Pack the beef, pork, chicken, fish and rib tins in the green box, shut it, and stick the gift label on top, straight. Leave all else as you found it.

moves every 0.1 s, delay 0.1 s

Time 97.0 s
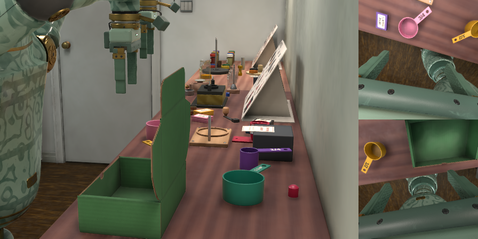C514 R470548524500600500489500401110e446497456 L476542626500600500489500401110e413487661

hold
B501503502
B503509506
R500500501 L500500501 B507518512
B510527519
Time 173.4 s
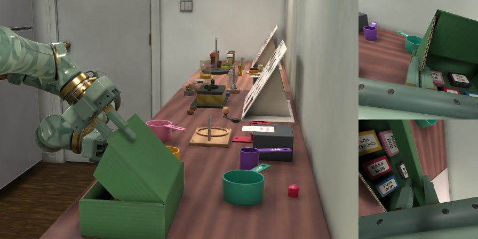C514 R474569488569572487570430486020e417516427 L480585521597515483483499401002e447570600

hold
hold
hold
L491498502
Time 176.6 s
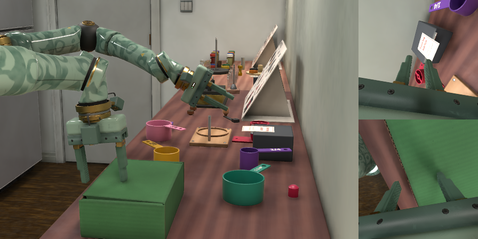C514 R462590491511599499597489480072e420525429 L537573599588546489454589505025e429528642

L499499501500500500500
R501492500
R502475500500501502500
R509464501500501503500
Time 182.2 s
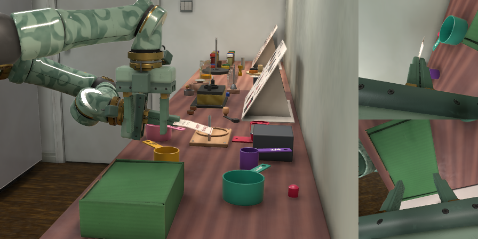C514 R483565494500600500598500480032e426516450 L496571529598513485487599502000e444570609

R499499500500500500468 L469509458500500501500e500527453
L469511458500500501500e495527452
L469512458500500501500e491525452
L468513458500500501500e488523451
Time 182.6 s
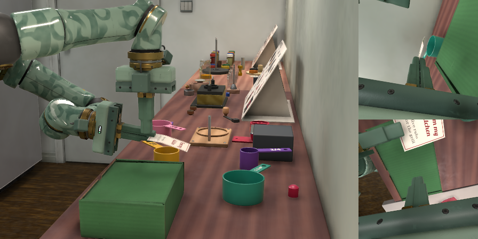C514 R483565494500600500598500480000e426516450 L484575513598515485485599502000e443579594

L468513458500500501500e484520452
L470512461500500502500e483516457
L481507476
L493502492
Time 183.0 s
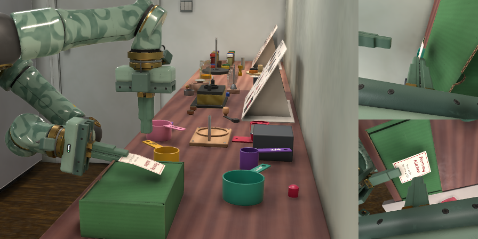C514 R483565494500600500598500480000e426516450 L471580495597517485483598502000e437588573

hold
hold
hold
hold
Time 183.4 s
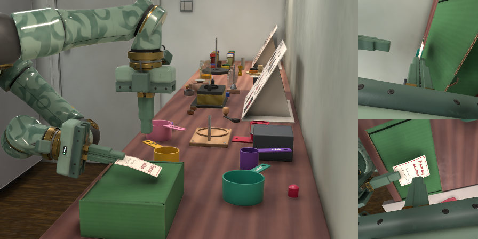C514 R483565494500600500598500480000e426516450 L471580495597517485483598502000e436588571

hold
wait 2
R502519498500499500500 L497508500
R504538497500498500500 L495516501500501500500
R506546497500498500500 L495517500
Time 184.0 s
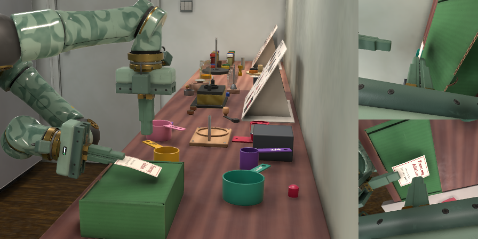C514 R483568493500600500598500480000e426518449 L470581495597517485483599502000e435589571

R506542497500498500500 L496512500
R503533498 L497507500
R500523500 L499503501
R499514500
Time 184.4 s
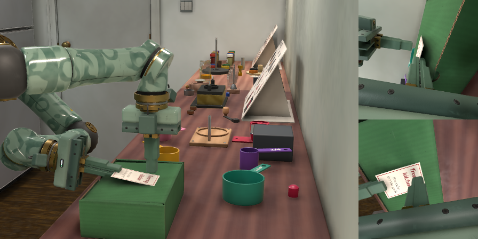C514 R486586492500600500598500483000e428529449 L469587495597517484483598502000e434591573

R499508500
Le509490499
Le515482498
R500503500500500500500 Le516480498
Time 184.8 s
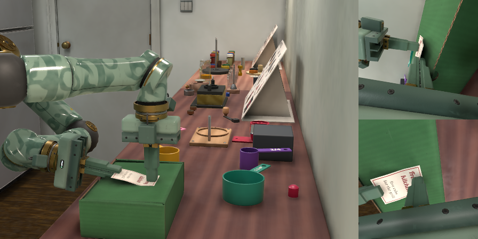C514 R486589492500600500599500483000e428531448 L469588495597517484483598502000e435589573

L499499500500501500510e512485498
L499497500500501500509e506492499
L494497501500502500500
L486498502500506500500
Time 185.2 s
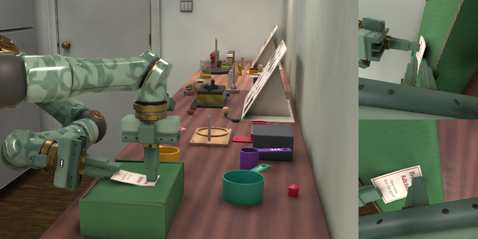C514 R486589492501600500599500483000e428531448 L469587495597517484483599502009e440583572

L484499508500510500500
L488499516500513500500
L486500520501515501500e516478537
L477501517502516504500
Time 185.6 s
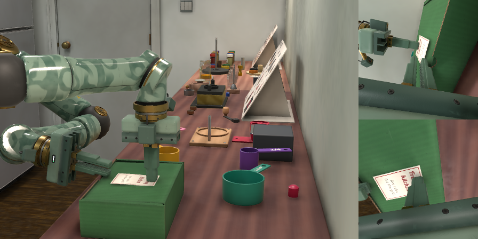C514 R486589492501600500599499483000e428531448 L463587499594517471484599504009e443580580

L476506509503514506500
L487516500505512508500
L497520493505510509500
L502518489504507507500e508483499
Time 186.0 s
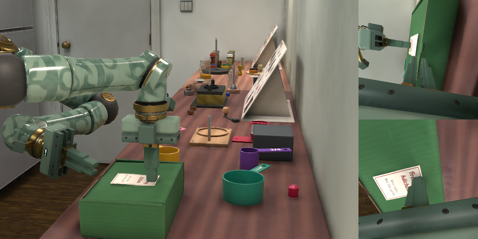C514 R486589492501600500599499483000e428531448 L454591503583528451476596514009e448571591

R496503500 L503512490502504504500
R489503501e498496492 L502505494501502502500
R483504503e497494490 L500501499
R480504504
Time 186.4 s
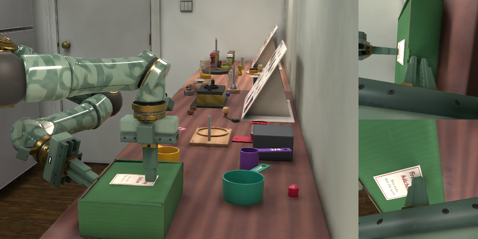C514 R484589492501600500598499483000e427529445 L455596500578533448472594518008e449568590

R479504504
R480504504
R480503504
R479503504
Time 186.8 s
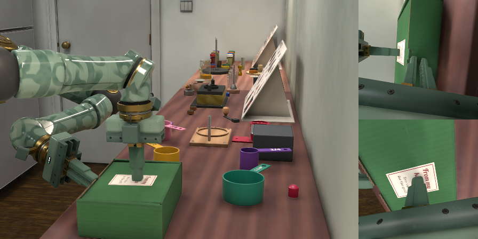C514 R477590494502600500598498482000e426528442 L455596500578534448472594518008e449568590

R479503503
R480503503
R484503502
hold
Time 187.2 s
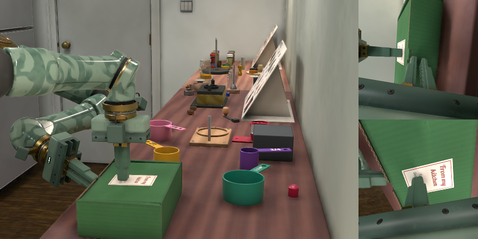C514 R470590495502600500598498483000e425527438 L455596500578534448472594518008e449568590

hold
hold
R497480498 L496485506504500506500
R497460493 L492471513508500511500
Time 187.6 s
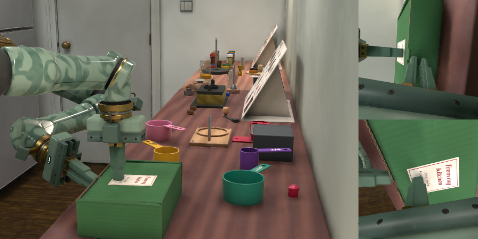C514 R468589495501600500598499483000e424524437 L455595500578535448470594519008e449567591

R499455480 L496466520509501513500e508474514
R499463466500500500540 L504465524509501513500e509462521
R500470457500500500540 L508465525509501513500e507456525
R499472454500500501540 L509464526509500513540
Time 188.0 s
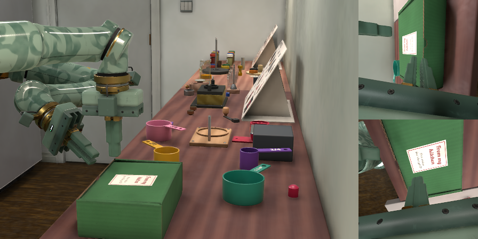C514 R467574487501600500599499483009e420517432 L454582508570553452456585530009e452558597

R498473455500500501540 L508464527509500513540
R499475458500500500540 L507466525508500513540
R500485473500500500532 L503478516505500509540
R500495490 L501491506502500503540
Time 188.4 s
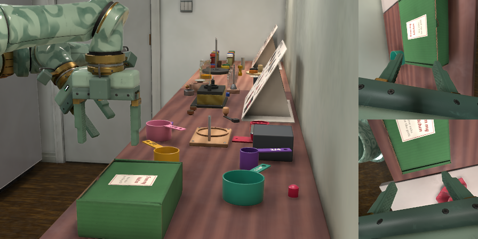C514 R467561466501600501599499483103e411513420 L459566520556573461440569541074e452537609

L501499501501500500522
L501500500500500500500
hold
R499499500 L499499500
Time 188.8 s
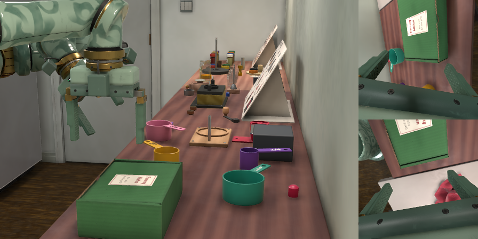C514 R467561465501600501599500483110e411512420 L459566520555574462439567542110e452537609

hold
hold
hold
hold
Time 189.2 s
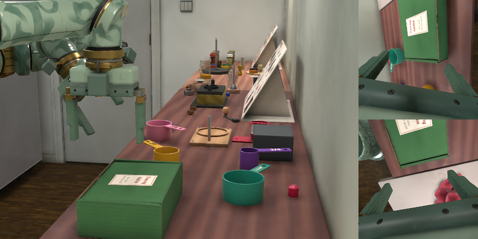C514 R467561465501600501599500483110e410512420 L459565520555574461439567542110e452537609

hold
hold
hold
hold
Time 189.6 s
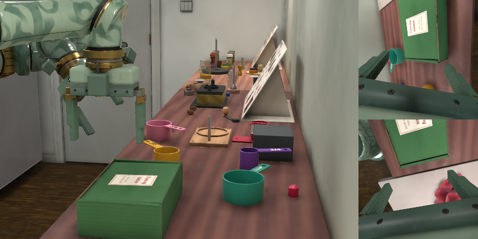C514 R467561465501600501599500483110e411512420 L459565520555574461439567542110e452537609

done
